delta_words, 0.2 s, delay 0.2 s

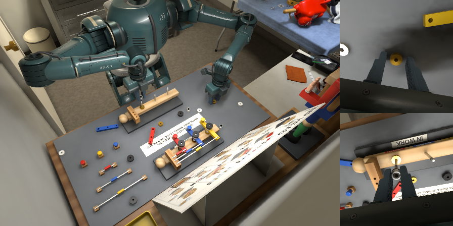R -108 705 604, 0 100 0, 82 0 58, 15. L 232 809 679, 1 100 0, 82 -1 57, 35. Base. Camera 1699, 2 80 59, 100 -2 0

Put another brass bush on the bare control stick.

R down 11 away 1 close 15 L down 5 B500500500
